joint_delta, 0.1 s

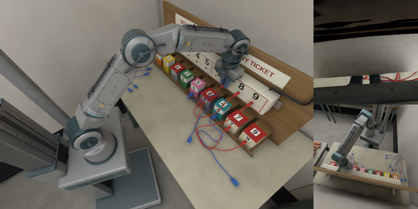R joints -18 44 -21 66 16 70 -20, 695 76 198, 5 1 -100, 31 -95 0, 11. Torso joints 493. Base. Camera 314 -368 784, 7 60 -80, 96 -25 -10

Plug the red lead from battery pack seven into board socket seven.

R504515502472502508504489 B500500500
